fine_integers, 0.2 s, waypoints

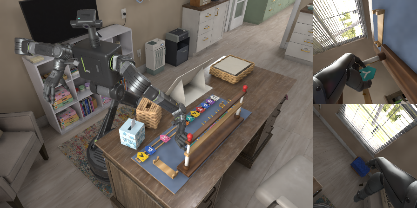R 430 76 1148, 0 0 -100, 100 0 0, 96, tips 15 -12 123, 21 106 124, 4 106 125, -13 107 122, -28 104 102. L 274 760 914, 28 87 -41, -95 30 0, 26, tips 15 -19 124, 15 -75 125, 7 -45 63, -10 -42 56, -22 -42 51. Base. Camera 1067 950 1838, -70 -35 -62, -43 90 -1
42985,7638,114823,22203,22224,-96,9600,1493,-1204,12306,2112,10565,12424,394,10633,12532,-1255,10668,12163,-2816,10436,10223,27423,76030,91416,-12315,16796,7952,2635,1461,-1863,12412,1474,-7466,12511,651,-4531,6270,-1035,-4211,5629,-2181,-4152,5125,0,0,0

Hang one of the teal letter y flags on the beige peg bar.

42988,7641,114819,22193,22215,-84,9600,1492,-1200,12307,2112,10562,12425,393,10631,12533,-1256,10666,12164,-2816,10434,10224,27488,76222,91329,-12308,16795,7958,1128,1523,-3026,12221,1595,-6345,12338,653,-4455,6235,-1056,-4236,5599,-2114,-4063,5189,-16,7,2
